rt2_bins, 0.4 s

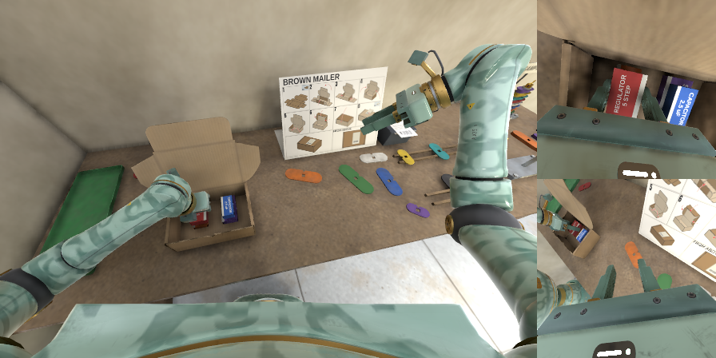R 534 -260 265, 19 66 -73, 89 -43 -16, 39. L 400 226 40, 31 6 -95, 21 -98 0, 51. Base. Head 0 54. Camera 145 0 567, 58 0 -81, 0 -100 0

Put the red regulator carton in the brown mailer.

0 128 128 128 128 128 128 164 128 128 128 128 128 128 144 128 128 128 128 128
